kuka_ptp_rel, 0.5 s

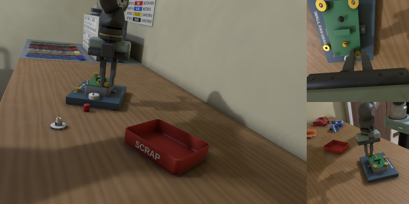R joints -33 51 -12 69 11 61 133, 621 286 71, 0 0 -100, 92 -39 0, 16. Torso joints 453. Camera 449 -385 256, 42 85 -32, 91 -40 14

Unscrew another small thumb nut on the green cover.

PTP_REL {A1 7.40, A2 -0.38, A3 13.39, A4 -0.25, A5 -12.02, A6 -0.33, A7 -56.43}
GRIP(0.5)
